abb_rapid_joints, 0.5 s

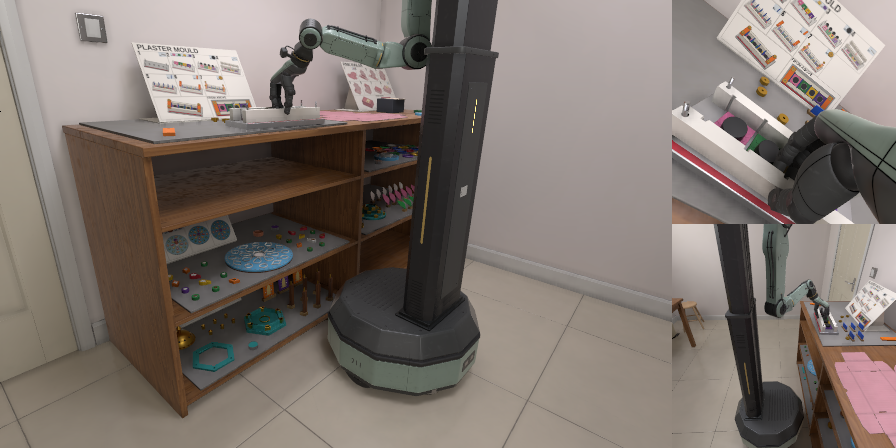R joints -52 -9 113 -31 -82 55, 395 257 948, 1 0 -100, 100 -7 1, 16, tips 19 38 148, 30 73 150, 8 74 150, -14 51 67. Torso joints 826. Base. Camera -679 1173 1045, 62 -70 -35, -74 -67 2
MoveAbsJ [-52.4,-9.4,113.1,-30.7,-82.2,54.6], vmax, fine, tool0;
g_MoveTo 16.2;
Set_thumb [19.1,38.2,148.4];
Set_index [30.4,73.5,149.5];
Set_middle [7.6,73.6,149.7];
Set_ring [-13.6,51.3,67.4];
Set_torso [826.2];
Set_base [0.0,0.0,0.0];

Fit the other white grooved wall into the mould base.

MoveAbsJ [-52.4,-9.4,113.0,-30.7,-82.1,54.7], vmax, fine, tool0;
g_MoveTo 29.6;
Set_thumb [18.8,31.2,148.6];
Set_index [30.2,80.3,149.7];
Set_middle [7.6,81.1,149.9];
Set_ring [-13.6,50.3,70.9];
